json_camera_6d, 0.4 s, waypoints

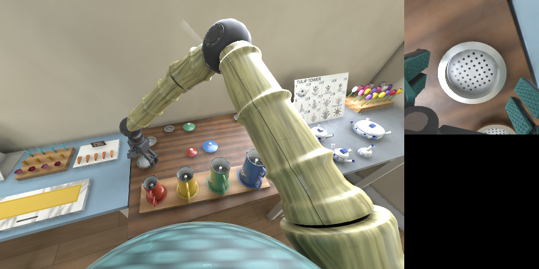R -298 130 801, 0 70 71, -89 -33 33, 112. Base. Camera 1489, 0 -70 -71
{"arm": {"position": [-0.298, 0.130, 0.801], "rotation": [-0.465, 0.633, -0.619, -0.885, -0.331, 0.327], "gripper": 0.112}, "base": [0.000, 0.000, 0.000]}

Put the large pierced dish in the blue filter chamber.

{"arm": {"position": [-0.299, 0.139, 0.807], "rotation": [-0.465, 0.633, -0.619, -0.885, -0.331, 0.327], "gripper": 0.112}, "base": [0.000, 0.000, 0.000]}
